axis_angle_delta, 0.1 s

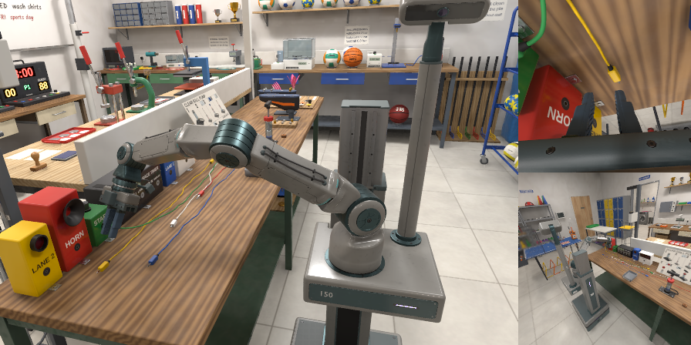R 216 -673 88, 50 -19 -84, 33 94 -1, 25. Base. Camera 932 -23 618, -89 -25 -39, -26 97 -4

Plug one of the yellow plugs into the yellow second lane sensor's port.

position: 1.8 0.0 -1.6; rotation: 0.04 -0.04 1.00 9.0
